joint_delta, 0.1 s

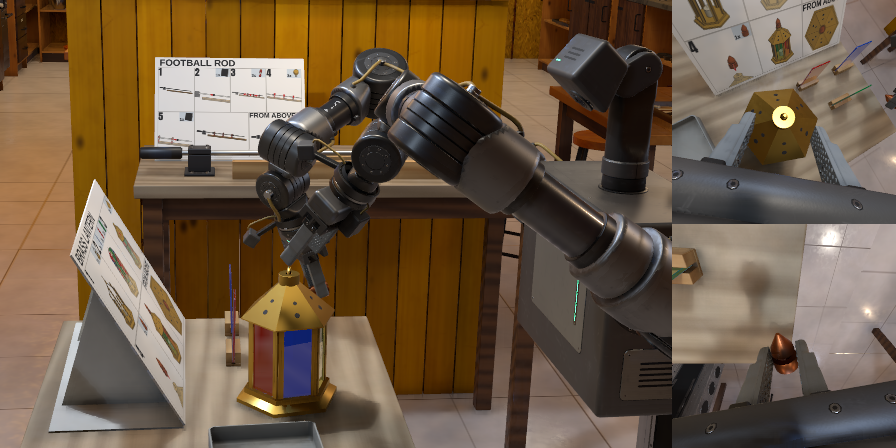R joints 127 45 -140 105 -79 31 -58, 423 -430 883, -32 -5 -95, 23 -97 -3, 26. L joints 126 3 -92 107 -65 0 -19, 492 -94 1064, 46 -39 -80, -65 -76 0, 62. Torso joints 605. Camera 683 1446 1559, -15 -95 -28, -99 15 3

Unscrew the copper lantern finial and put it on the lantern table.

R508575529532564476461474
